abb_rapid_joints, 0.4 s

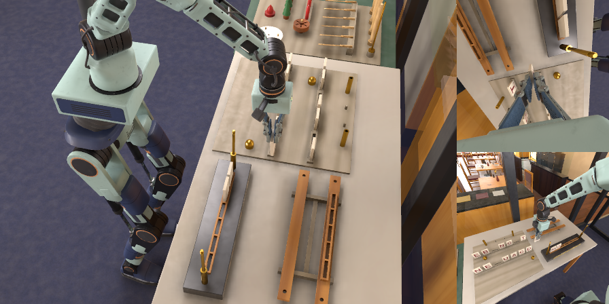R joints 43 33 42 111 -28 42 -76, 497 -64 157, 7 5 -100, -100 0 -7, 7. Torso joints 414. Base. Camera 565 -934 1145, -14 62 -77, 98 22 0
MoveAbsJ [42.9,33.4,41.6,111.2,-28.2,41.9,-76.3], vmax, fine, tool0;
g_MoveTo 6.9;
Set_torso [413.8];
Set_base [0.0,0.0,0.0];

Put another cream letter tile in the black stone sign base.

MoveAbsJ [60.0,32.3,44.1,114.8,-25.5,39.1,-92.6], vmax, fine, tool0;
g_MoveTo 0.0;
